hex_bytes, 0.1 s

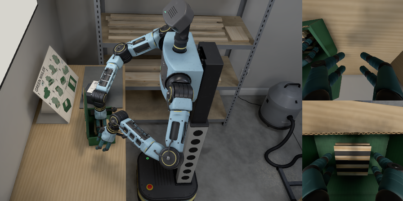R -206 1275 1073, 0 100 0, 17 0 -98, 94, tips 18 -55 131, 19 55 131, -19 56 131, -19 -56 131. L -178 1198 874, -42 91 -1, 4 1 -100, 35, tips 19 25 131, 19 -26 131, -19 -25 131, -19 26 131. Base. Camera 1324, 4 70 71, 100 -6 0

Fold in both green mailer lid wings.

8077B47427E77EC7275FB8008318008007D28008007D380080082C8007CB8027F48867D18A4AF6800800800800800800800800800800800800800800800
